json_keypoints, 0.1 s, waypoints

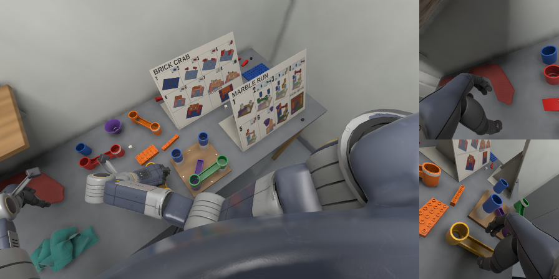R 327 122 85, 0 0 -100, 30 -95 0, 51, tips 15 14 125, 24 80 126, 6 80 126, -10 40 66, -22 39 59. L 362 500 147, -1 0 -100, -70 -72 0, 64, tips 15 -7 125, 23 -86 126, 7 -86 126, -10 -40 66, -21 -39 59. Base. Camera 91 -17 784, 42 -14 -89, -31 -95 0
{"right": {"points": [327.2, 122.7, 204.6, 315.8, 156.2, 84.5, 337.5, 88.3, 84.7], "thumb": [14.9, 13.7, 124.6], "index": [24.0, 80.1, 125.8], "middle": [6.0, 79.7, 125.6], "ring": [-9.7, 40.2, 65.8], "little": [-21.5, 39.0, 59.2]}, "left": {"points": [362.3, 499.2, 267.0, 332.2, 469.4, 147.1, 391.1, 529.7, 147.0], "thumb": [14.5, -7.0, 124.6], "index": [23.5, -86.3, 125.5], "middle": [6.5, -86.4, 125.6], "ring": [-10.1, -40.0, 66.2], "little": [-21.0, -39.2, 59.5]}, "base": [0.0, 0.0, 0.000]}

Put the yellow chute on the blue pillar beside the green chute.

{"right": {"points": [327.6, 120.9, 175.7, 318.1, 148.0, 55.6, 335.7, 92.8, 55.8], "thumb": [14.9, 20.1, 124.6], "index": [24.0, 71.8, 125.8], "middle": [6.0, 71.5, 125.6], "ring": [-9.8, 41.1, 65.2], "little": [-21.4, 39.0, 59.2]}, "left": {"points": [362.4, 499.4, 266.9, 332.1, 469.3, 147.0, 391.4, 530.0, 146.9], "thumb": [14.6, -7.1, 124.6], "index": [24.0, -86.2, 125.5], "middle": [6.5, -86.5, 125.7], "ring": [-10.2, -39.8, 65.8], "little": [-21.4, -38.5, 58.9]}, "base": [-0.1, -0.2, 0.000]}
